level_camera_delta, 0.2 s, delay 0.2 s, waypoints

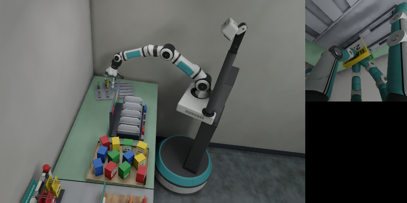R -234 1148 1533, -34 94 -8, -92 -35 -20, 11, tips 0 -14 147, 97 -32 142, 7 10 147, -8 11 146, -100 -33 140. Base. Camera 1228, 9 65 75, 99 -13 0

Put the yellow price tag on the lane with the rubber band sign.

R573457450500499500489t500508496i501500499m497494497r503496498l503501502 B500500499
